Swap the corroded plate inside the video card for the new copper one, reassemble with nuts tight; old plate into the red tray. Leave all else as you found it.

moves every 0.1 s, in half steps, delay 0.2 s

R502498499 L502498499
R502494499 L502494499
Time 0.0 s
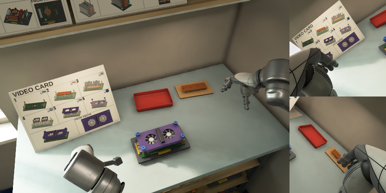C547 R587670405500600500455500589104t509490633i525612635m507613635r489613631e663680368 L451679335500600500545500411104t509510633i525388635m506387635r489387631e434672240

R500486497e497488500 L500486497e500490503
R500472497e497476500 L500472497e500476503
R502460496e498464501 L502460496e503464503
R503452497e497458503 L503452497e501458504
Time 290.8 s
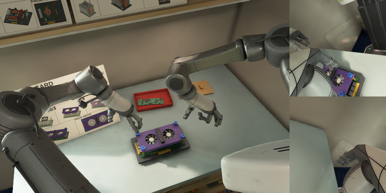C547 R552682389501600500595499469104t509490633i526612635m507613636r489544571e602599388 L474682383500600500405500531104t509510633i526389635m507387635r489456571e425596321

hold
hold
hold
hold
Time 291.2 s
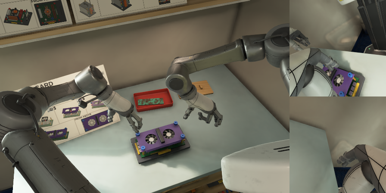C547 R552682389501600500595499469104t509490633i526612635m507613636r489544571e602599388 L474682383500600500405500531104t509510633i526389635m507387635r489456571e425596321

done
